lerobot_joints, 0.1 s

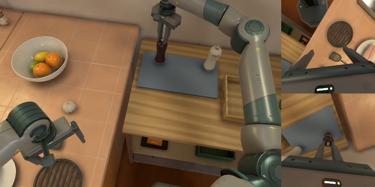R joints 104 42 -105 63 -78 90 -84, 737 -419 192, 0 0 -100, 97 23 0, 26. L joints 105 45 -84 122 -72 98 -101, 482 200 258, 0 0 -100, 0 100 0, 128. Torso joints 679. Base. Camera 183 100 988, 40 -28 -87, -56 -83 1
{"right_j1.pos": 103.9, "right_j2.pos": 41.7, "right_j3.pos": -104.9, "right_j4.pos": 62.6, "right_j5.pos": -78.5, "right_j6.pos": 89.5, "right_j7.pos": -83.8, "right_grip.pos": 20, "left_j1.pos": 105.1, "left_j2.pos": 45.2, "left_j3.pos": -84.4, "left_j4.pos": 122.4, "left_j5.pos": -72.2, "left_j6.pos": 97.9, "left_j7.pos": -101.0, "left_grip.pos": 100, "t1.pos": 679.0, "forward.pos": 0.0, "left.pos": 0.0, "turn_left.pos": 0.0}

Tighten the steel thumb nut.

{"right_j1.pos": 103.1, "right_j2.pos": 41.9, "right_j3.pos": -103.0, "right_j4.pos": 62.9, "right_j5.pos": -80.0, "right_j6.pos": 90.3, "right_j7.pos": -117.4, "right_grip.pos": 20, "left_j1.pos": 105.1, "left_j2.pos": 45.2, "left_j3.pos": -84.4, "left_j4.pos": 122.4, "left_j5.pos": -72.2, "left_j6.pos": 97.9, "left_j7.pos": -101.0, "left_grip.pos": 100, "t1.pos": 679.0, "forward.pos": 0.0, "left.pos": 0.0, "turn_left.pos": 0.0}
